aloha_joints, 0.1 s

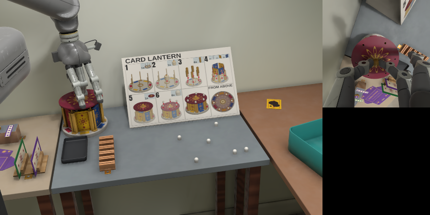R joints -36 88 -58 79 57 71 86, 668 3 135, -5 -4 -100, -80 -60 6, 11, tips 0 -18 175, 30 95 176, 0 15 177, -30 96 176. Torso joints 905. Camera -506 -407 688, 88 11 -46, 9 -99 -6
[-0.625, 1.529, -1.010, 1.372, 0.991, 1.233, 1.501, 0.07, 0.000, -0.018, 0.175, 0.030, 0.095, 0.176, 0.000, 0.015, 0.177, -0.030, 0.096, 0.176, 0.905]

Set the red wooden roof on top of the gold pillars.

[-0.623, 1.536, -1.004, 1.368, 1.001, 1.223, 1.501, 0.00, 0.000, -0.007, 0.170, 0.030, 0.095, 0.177, 0.000, -0.004, 0.169, -0.030, 0.096, 0.176, 0.905]
